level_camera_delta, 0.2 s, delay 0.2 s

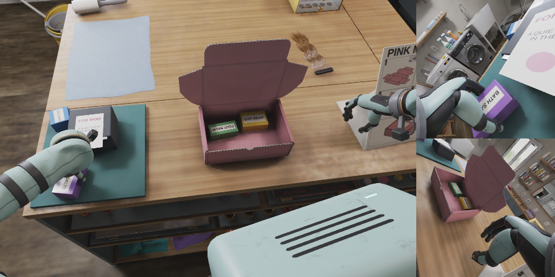R 371 571 412, 0 100 0, -54 0 84, 30, tips 13 18 104, 18 61 105, 4 60 105. L -362 707 319, 7 100 -1, 99 -7 -9, 58, tips 13 -3 105, 18 -73 105, 3 -74 105. Base. Camera 1606, 1 84 54, 100 -1 0

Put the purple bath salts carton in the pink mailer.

R500500500t500500500i500500500m500500500 L500500500500500500479t500490500i500508500m500506500
